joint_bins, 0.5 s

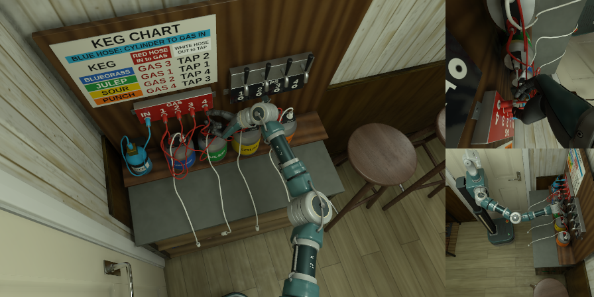R joints 74 40 -55 49 -73 71 -33, 766 -228 1120, 72 69 -8, -29 20 -93, 21, tips 15 29 124, 24 65 126, 7 65 126, -10 41 66, -21 39 60. Torso joints 759. Base. Camera 227 -66 2057, 39 -16 -91, -37 -93 0

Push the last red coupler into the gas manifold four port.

128 128 128 128 128 128 128 18 128 133 129 128 120 128 128 120 128 128 128 128 128 128 128 128 128 128 128
